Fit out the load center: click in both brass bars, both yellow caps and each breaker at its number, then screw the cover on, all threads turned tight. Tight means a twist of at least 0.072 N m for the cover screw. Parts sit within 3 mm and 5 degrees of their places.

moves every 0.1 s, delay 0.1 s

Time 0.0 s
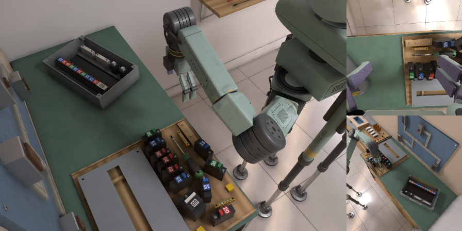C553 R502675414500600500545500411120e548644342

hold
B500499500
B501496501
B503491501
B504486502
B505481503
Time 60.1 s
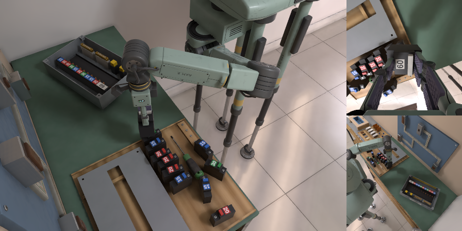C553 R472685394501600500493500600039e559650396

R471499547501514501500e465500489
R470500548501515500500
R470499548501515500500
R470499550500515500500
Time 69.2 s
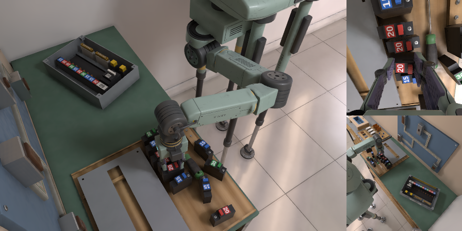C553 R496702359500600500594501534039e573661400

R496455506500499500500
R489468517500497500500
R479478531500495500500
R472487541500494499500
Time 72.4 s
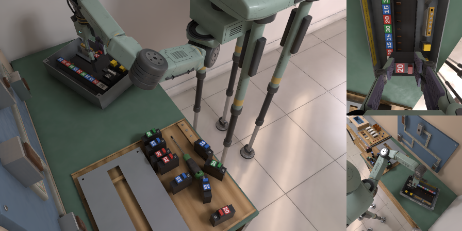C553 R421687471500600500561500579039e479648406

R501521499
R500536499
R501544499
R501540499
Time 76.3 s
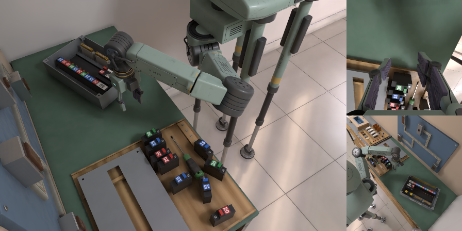C553 R460696413500600500574500567054e544658388

R532500452499504499500e539496515
R532499451499504500500e534502513
R532500452500504500500e529501513
R532500452500504499500e525496514
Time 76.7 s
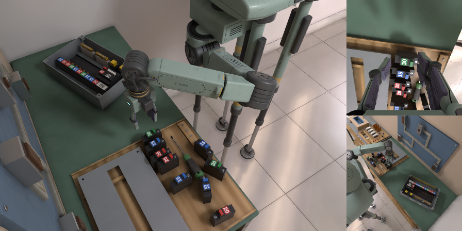C553 R473696392500600500578500562054e561658394

R533500451499505499500e521500511
R532500453499505500500e515504507
R531501453499504500500e514496510
R531503452499504500500e511495509
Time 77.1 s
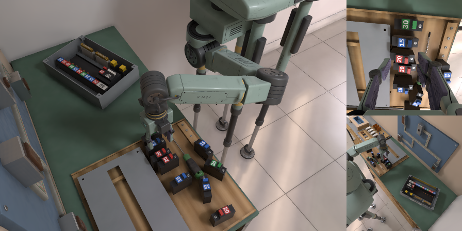C553 R487696373500600501582500557054e570659398

R531505452499504500500
R526511460499504500500
R517516474
R507514487
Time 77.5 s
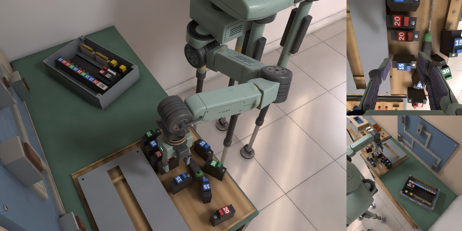C553 R500699353499600500585500552054e574661400

R502508495
hold
hold
hold
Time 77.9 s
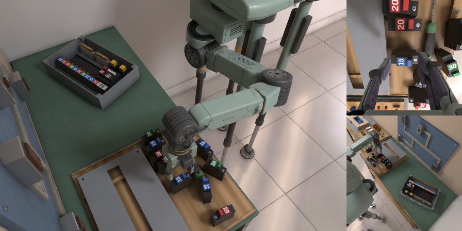C553 R501702350500600500586500552054e574662400

R500509500
R500518500
R500521500
R500515500
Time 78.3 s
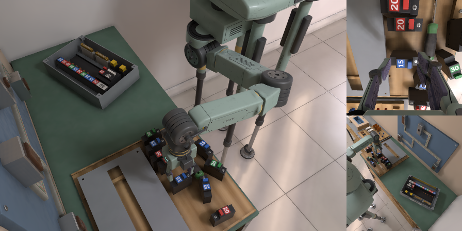C553 R501706351500600500586500552054e575664400

R500509501500501500500
hold
hold
R500500500500500500476
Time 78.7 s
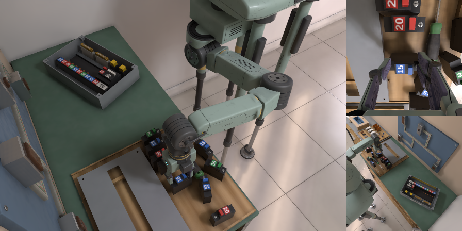C553 R501710351500600500586500551054e576666400

hold
hold
hold
hold
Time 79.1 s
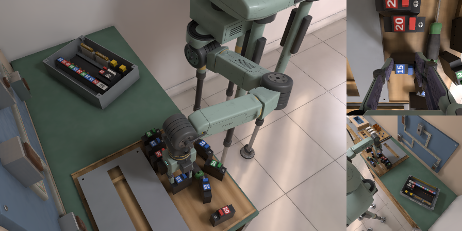C553 R501710351500600500586500551039e576666400

hold
hold
hold
R500498500
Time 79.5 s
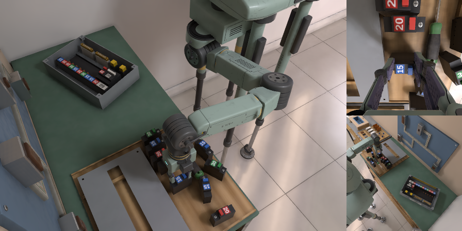C553 R501710351500600500586500551039e576666400

R500490500
R500479500
R499465502500499500500
R496456506
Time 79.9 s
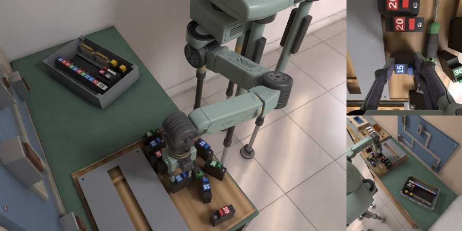C553 R501705351500600500586500551039e575662400

R488457517500499500500
R479464529500498500500
R473475538500497499500
R470481543500496500500
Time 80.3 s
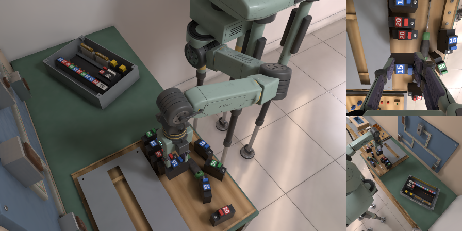C553 R495688359500600499585501553039e570653401

R469488545501496500500
R468492546501496500500e486494495
R469496545501496500500e483499491
R468498546500496500500e480501489
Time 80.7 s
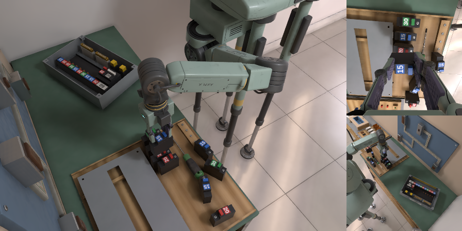C553 R484684375500600500582500558039e567650401

R468499546500496500500e477499489
R467499547501496501500e474498489
R467500547501496501500e471494491
R469500545500496500500e466499489
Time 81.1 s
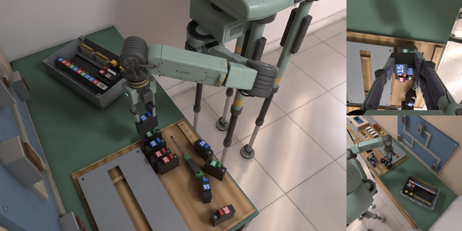C553 R470683397500600500578500563039e554648395

R468500546500496500500e462496491
R468500546501496500500
R467499547501496501500
R468499546500497501500e456494497
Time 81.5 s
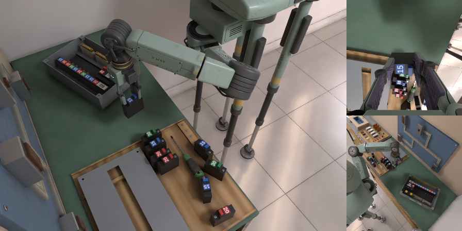C553 R458683413501600500575500567039e542646393

R468500546500497501500e451499496
R467500546500496500500e446504497
R467500546501496500500e446500503
R468500546501496500500e444504505
